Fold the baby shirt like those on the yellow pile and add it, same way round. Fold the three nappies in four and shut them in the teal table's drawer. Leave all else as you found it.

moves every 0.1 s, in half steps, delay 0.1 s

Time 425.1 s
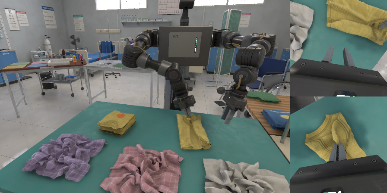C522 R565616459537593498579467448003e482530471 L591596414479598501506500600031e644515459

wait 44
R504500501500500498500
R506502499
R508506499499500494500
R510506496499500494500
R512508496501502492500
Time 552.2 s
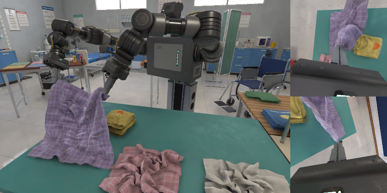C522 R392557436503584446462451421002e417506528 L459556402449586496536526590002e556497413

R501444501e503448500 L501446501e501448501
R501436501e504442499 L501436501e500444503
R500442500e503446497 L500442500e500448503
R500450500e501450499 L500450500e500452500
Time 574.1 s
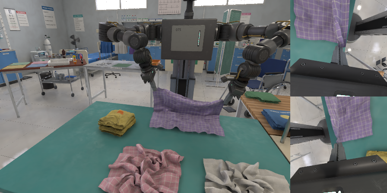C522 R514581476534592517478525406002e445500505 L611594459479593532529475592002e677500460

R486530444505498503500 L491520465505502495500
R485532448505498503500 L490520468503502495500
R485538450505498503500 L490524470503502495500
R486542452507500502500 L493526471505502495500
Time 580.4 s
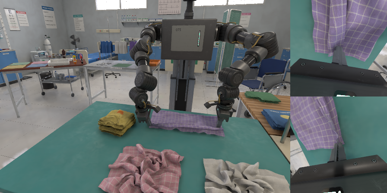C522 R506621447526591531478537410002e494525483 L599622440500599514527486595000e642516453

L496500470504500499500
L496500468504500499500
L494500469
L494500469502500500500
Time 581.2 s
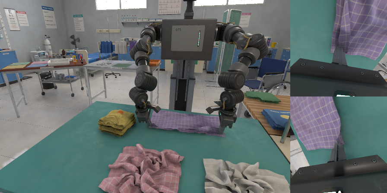C522 R506621447526591531478537410002e494525483 L597622428501598518526483595000e630518454

L494498470
L495496474
L498488476499500504500
L503480479496500509500
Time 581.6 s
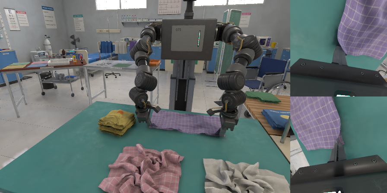C522 R506621447526591531478537410002e494525483 L596621422501598518526483595000e624519455

L507470480494500516500
L510464481490498519500
L509464485493498520500
L508468490494498516500
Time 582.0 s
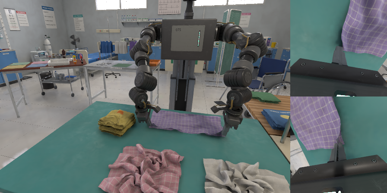C522 R506621447526591531478537410002e494526483 L597617418493599514527488595000e631516453

L503480495497500511500
hold
hold
hold
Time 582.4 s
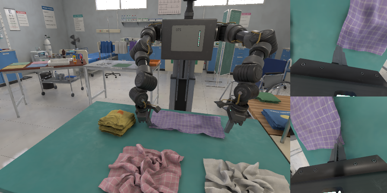C522 R506621447526591531478537410002e494526483 L598612417485598511528493596000e640513453

L500500500
R500498500500500500510 L499498504500500500510
R500498500498500500506 L496492509498500500506
R500498500496500501511 L494484518497498503508
R500498500494500501500 L490478527495498503500
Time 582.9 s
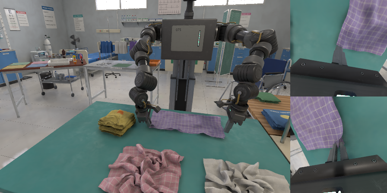C522 R506621447526591531478537410012e494525483 L597612417485598511528493596000e641512453

R498496499494500501516 L487474536495500505500
R495494495492502500500 L484474543495500505500
R492492492489502499506 L481476546497500505506
R489488490487502497500 L479478549497500503500
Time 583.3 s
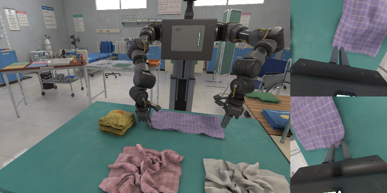C522 R506620446525593527478533408022e488523483 L595608423482598508527497596006e649509453

R493480489485502500503 L478480551497500503504
R502468491484502502500 L477484554
R512458491480502503500 L477492555499498502503
R520454491479502505500 L474498558500500500500
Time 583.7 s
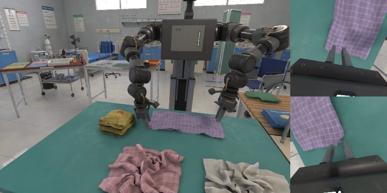C522 R504617444526595518476525406031e478520486 L591604433480598505527500596020e654508454

R530460490481502505500 L467500566500500500503
R546470488486502503500 L461500572
R567484487492500502500 L458502579502500500503
R588488481493500504500 L455504582501500498500
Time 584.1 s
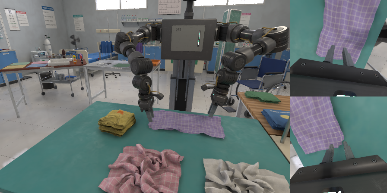C522 R510609443523597506474512404031e470514488 L585604444480598505527501596026e653509454

R608490478493500504500 L452506585501500498503
R618490478495500505500 L452506585500500498500
R619492480497500505500 L454504578
R614492479497500505500e607496473 L458506571500500498500
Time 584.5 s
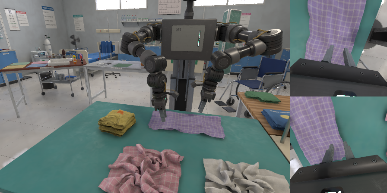C522 R528607439520598502474508404031e482515484 L576605460481598505527500596032e645512453

R603496482497500505500e597496483 L463506557
R581496485497500505500e587496484 L466508546500500498500
R557502489499500504500 L475510531499500496503
R537510492500500506500 L479518522
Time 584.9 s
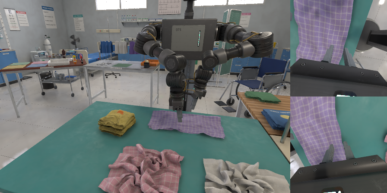C522 R547606435517598501474506404031e500514479 L569606471482598504526500596032e636515453

R524524496502500508500 L485526512499500494500
R518534497502500508500 L487536507499500494500
R514538498502500508500 L491536504499500494500
R510534499501500506500 L493534504499500494500
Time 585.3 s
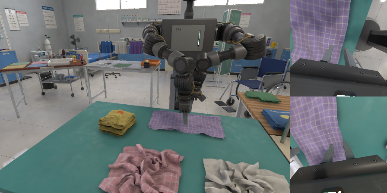C522 R553610434513599502474505404031e512517479 L566610474486599504527500596035e629518454

R506524500501500506500 L495522503
R502512500
hold
hold
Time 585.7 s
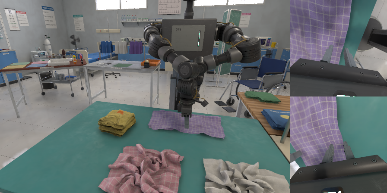C522 R555615434510600503474505404031e519520480 L565615475488599503526500596035e626521455

hold
R500506500 L499506502498500499500
R500514498500500502503 L499514502497500495500
R500524498501500506500 L500522506494500491500
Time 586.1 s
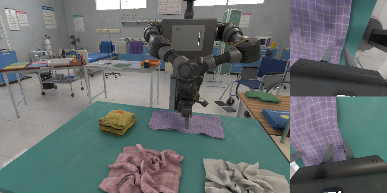C522 R555616434509600503474505404031e519520480 L565616475489599502526501596035e626521455

R501528498502500508500 L501524506493500489500e463506508
R502526500 L501524506494500491500
R502518500501500504500 L500518502494500493500
R500510500 L500510502
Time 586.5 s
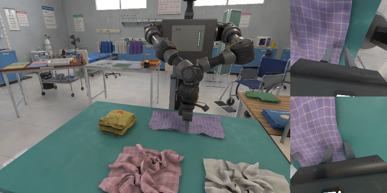C522 R555620434506600504473505404034e527525482 L565620476494600499527503596035e620523457

hold
hold
L500500500
hold
L500502500
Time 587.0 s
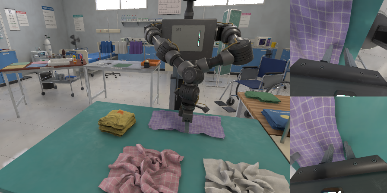C522 R555621434505600504473506404034e530526483 L565621476496600497527504596035e618524457

R498502500
R500504500 L500504500
R500504500 L500504500
R500504500 L500506500
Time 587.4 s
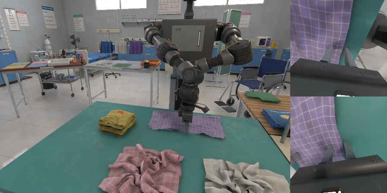C522 R555622434505600504473505404034e530526483 L565622476496600497527504596035e618524457

R500504500 L500506500
R500506500
L499504502
R500506502 L500504502500500500497
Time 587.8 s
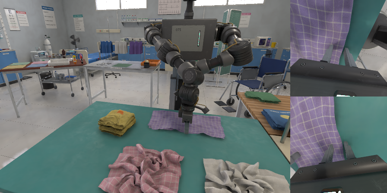C522 R555623433505600504473506404034e531527484 L565622476496600497527504596035e618525457

L500506500
R500506500500500502496 L500504500500500500493
R500504498 L500504500
R502506500
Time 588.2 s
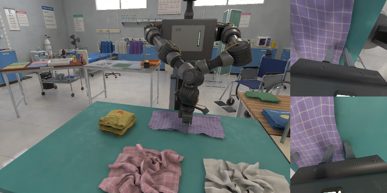C522 R555623433505600504473506404030e532528484 L565623476496600497527504596028e618525458

L500504500
R502504501500500498496 L500506498500500500496
L500508498
R500504502500500498494 L500506498500500500495
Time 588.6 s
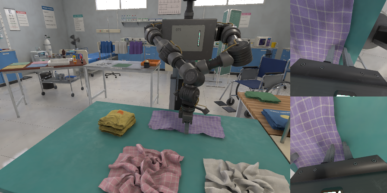C522 R555623433504600504473505404026e534529485 L565623476496600497527504596025e618526458

hold
L500504500
hold
R500504500500500500496 L500504500502500500496
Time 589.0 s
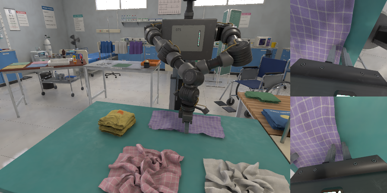C522 R555623434505600504473505404020e532528484 L565623476496600497527504596020e617526458

hold
hold
hold
R500504500502500500494 L500504500500500500495
hold
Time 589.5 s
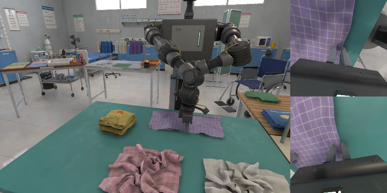C522 R555623434505600504473505404017e532528484 L565623476496600497527504596016e617526458

hold
hold
R500504500500500500497 L500504500500500500497
R500504500500500500505
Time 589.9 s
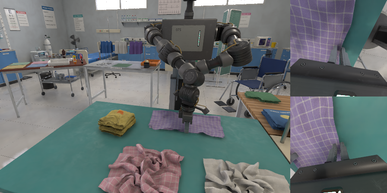C522 R555623434505600504473505404012e534529485 L565623476496600497527504596012e617526458

hold
R500506500500500500490
R500506500500500500497 L500506500502500500497
R499508502
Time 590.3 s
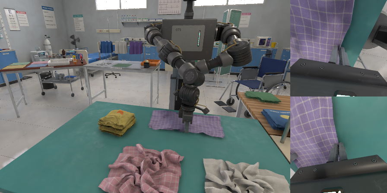C522 R555623433505600504473505404004e534528485 L565623476496600497527504596009e617526458

R499508502500500500504 L500504498500500500504
R500502498 L500502498500500500500
hold
hold
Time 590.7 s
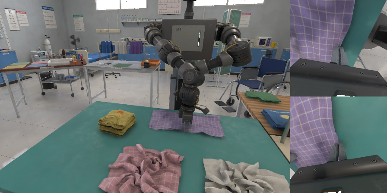C522 R555623434505600504473505404004e533528484 L565623476496600497527504596005e617526458

hold
hold
L500502498500500500505
hold
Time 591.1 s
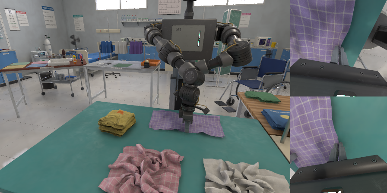C522 R555623433504600504473505404004e534528485 L565623476496600497527504596005e617526458

L500502500500500500492
hold
hold
hold
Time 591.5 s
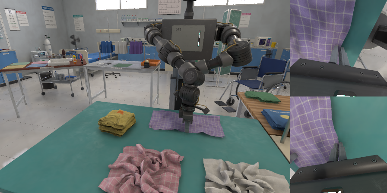C522 R555623433505600504473505404004e534528485 L565623476496600497526504596003e617526458

hold
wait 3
R499498502500500498504
R498490500497500497509
R496482499495500497500
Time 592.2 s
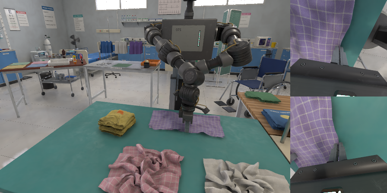C522 R555623433505600504473505404004e533528484 L565623476496600497527504596002e617526458

R498480500497500497516
R499482502
R500484502500500498508
R500486502
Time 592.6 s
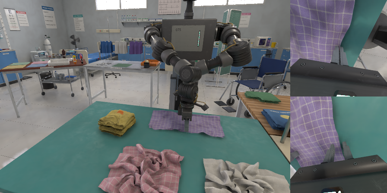C522 R554619433507600502473504404032e524524482 L565623476496600497527504596002e617526458

R500490502
R499494502
hold
hold
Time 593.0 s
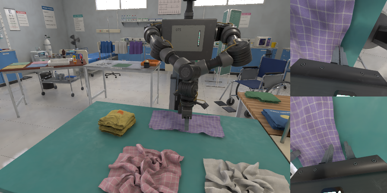C522 R554617434507600501473503404034e521523481 L565623476496600497527504596002e617526458

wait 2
R500498500e496506501 L500500500
Re489510499 Le501504498
Re484512496 Le503506495
Re482510494 Le502508493
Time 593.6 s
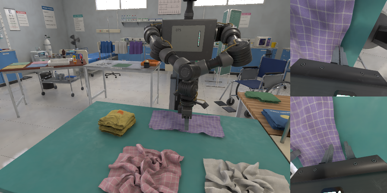C522 R554617434507600501473503404034e520524481 L565623476496600497527504596002e617526458

Re482512494 Le502510493
Re482514494 Le502512493
Re484514496 Le503512495
R500500500e489512497 Le503510495
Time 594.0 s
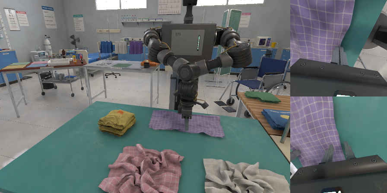C522 R554617434507600501473503404034e517526480 L565623476496600497527504596002e617528456

Re491510496 L500502500e501508498
R500502500 Le501506498
hold
R500500500
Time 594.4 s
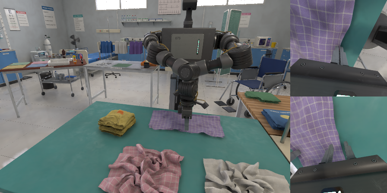C522 R554617434507600501473503404034e515528479 L565623476496600497527504596002e618529456

hold
hold
R500506502
R501512504
R502518508502500501500
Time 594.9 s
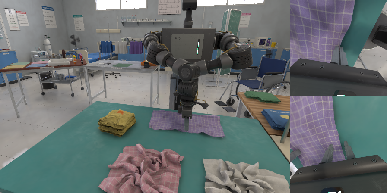C522 R554617434507600502473503404034e516528479 L565623476496600497527504596002e618529456

R502520510
R504518509502500501500
R504514507
R503508503502500500500
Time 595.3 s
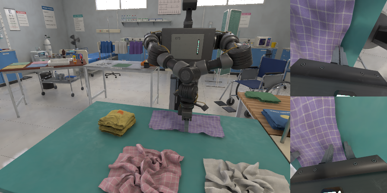C522 R555621435506600503473504404034e517530479 L565623476496600497527504596002e618529456

hold
R500500500
hold
hold
hold
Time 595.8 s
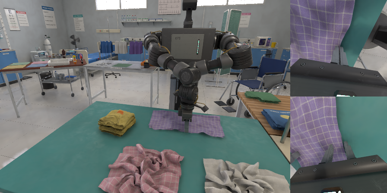C522 R555622436507600504473505404034e518531479 L565623476496600497527504596002e618529456

R500502500
R500504500
R500506500
R500506500
R500506500
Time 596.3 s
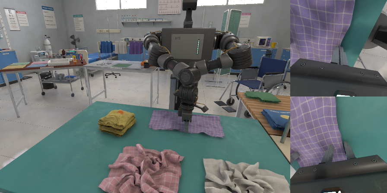C522 R555622436507600504473505404034e518531480 L565623476496600497527504596002e618529456

R500506502
R502506501
R502504501500500500497
R500504500
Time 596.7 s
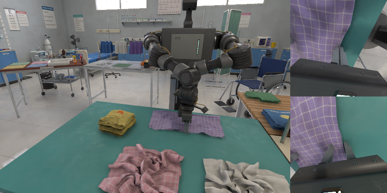C522 R555623436506600504473505404034e518532480 L565623476496600497527504596002e618529456

R500504502500500500497
R500504502
R501504504500500500495
R501504506
